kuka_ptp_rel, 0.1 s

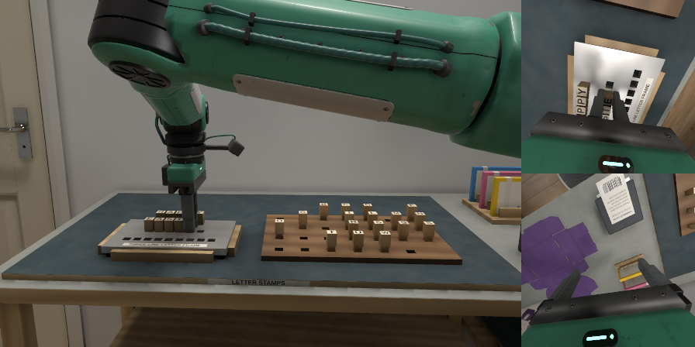R joints 106 8 -87 81 -75 97 -106, 574 64 246, 0 0 -100, 0 100 0, 110. L joints 42 106 -63 85 105 -72 83, 343 782 51, 1 -1 -100, -97 -24 -1, 16. Torso joints 575. Base. Camera -357 418 320, 93 30 -22, 30 -95 -1

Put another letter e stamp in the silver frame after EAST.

L: PTP_REL {A1 0.00, A2 -0.12, A3 0.04, A4 -0.14, A5 -0.03, A6 -0.02, A7 -0.03}
L: GRIP(28.9)
